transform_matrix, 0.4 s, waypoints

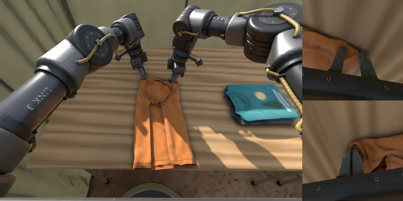R 638 -108 798, 0 10 -99, -100 1 0, 3. L 673 38 798, -15 -27 -95, 99 -2 -15, 31. Base. Head 0 52. Camera 124 0 1292, 62 0 -79, 0 -100 0
right matrix: -0.006 -1.000 -0.001 0.638 -0.995 0.006 0.103 -0.108 -0.103 0.001 -0.995 0.798; gripper: 0.003
left matrix: -0.018 0.988 -0.151 0.673 0.962 -0.025 -0.273 0.038 -0.274 -0.150 -0.950 0.798; gripper: 0.031
base: 0.000 0.000 0.000
head: 0.002 0.908

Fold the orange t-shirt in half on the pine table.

right matrix: -0.006 -1.000 -0.002 0.639 -0.995 0.006 0.103 -0.107 -0.103 0.003 -0.995 0.797; gripper: 0.000
left matrix: -0.020 0.987 -0.158 0.668 0.962 -0.025 -0.273 0.038 -0.274 -0.157 -0.949 0.795; gripper: 0.012
head: 0.001 0.906
